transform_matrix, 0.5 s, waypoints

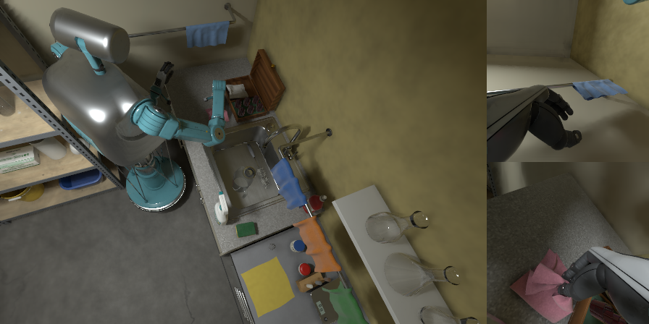R 472 -216 72, -12 -39 -91, 53 75 -39, 0, tips 14 39 125, 22 51 126, 4 48 125. L 427 101 190, 97 21 -11, -11 -2 -99, 33, tips 15 -23 124, 21 -71 125, 4 -71 125. Base. Camera -234 -733 1278, 40 14 -91, 61 -78 15
right matrix: -0.838 0.533 -0.115 0.472 0.532 0.752 -0.389 -0.216 -0.121 -0.387 -0.914 0.072; gripper: 0.000; thumb: 0.014 0.039 0.125; index: 0.022 0.051 0.126; middle: 0.004 0.048 0.125
left matrix: 0.212 -0.107 0.971 0.427 -0.977 -0.022 0.211 0.101 -0.002 -0.994 -0.109 0.190; gripper: 0.033; thumb: 0.015 -0.023 0.124; index: 0.021 -0.071 0.125; middle: 0.004 -0.071 0.125
base: 0.000 0.000 0.000

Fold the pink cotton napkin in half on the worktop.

right matrix: -0.846 0.514 -0.143 0.478 0.519 0.730 -0.445 -0.207 -0.125 -0.451 -0.884 0.065; thumb: 0.018 0.065 0.113; index: 0.019 0.032 0.117; middle: 0.005 0.042 0.122
left thumb: 0.015 -0.024 0.124
